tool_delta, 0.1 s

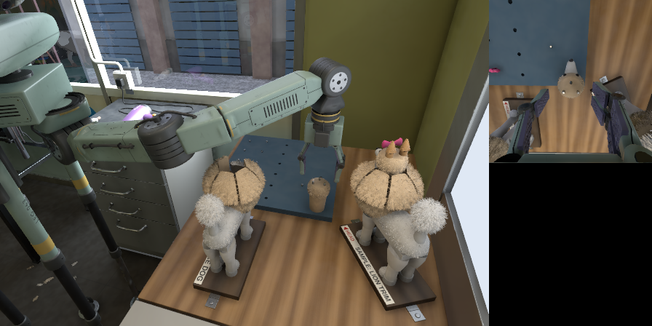R 162 482 634, 0 100 0, 95 0 -31, 74. Base. Camera 631, -4 57 82, 100 7 0

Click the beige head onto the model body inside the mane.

R500500503500500500500 B500500500
